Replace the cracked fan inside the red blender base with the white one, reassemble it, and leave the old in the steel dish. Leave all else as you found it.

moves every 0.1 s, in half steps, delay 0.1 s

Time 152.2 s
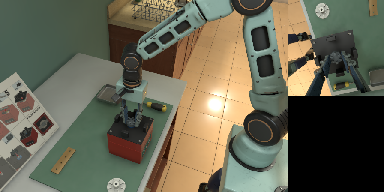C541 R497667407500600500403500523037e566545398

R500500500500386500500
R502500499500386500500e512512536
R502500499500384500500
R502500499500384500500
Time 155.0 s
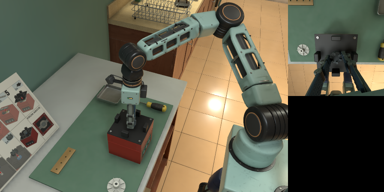C541 R497667407500600500520500598039e574582445

R500500500500614500500e503456475
R500500500500614500500
R500500500500614500500e501458470
R500498500500614500500
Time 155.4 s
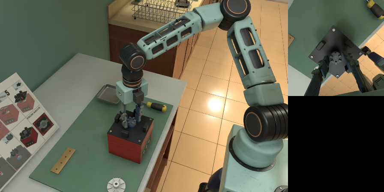C541 R497667407500600500582500557047e574572439

R500498500500614500500
R499500498500614500500e498458462
R499500498500614500500
R500500500500614500500
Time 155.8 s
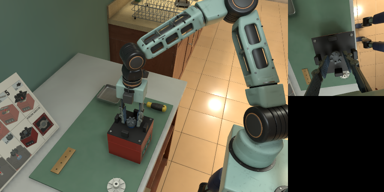C541 R497667407500600500593500463047e573563431

R500500500500614500500e496464457
R500500500500614500500
R501500502500614500500
R500498500500614500500e494472457
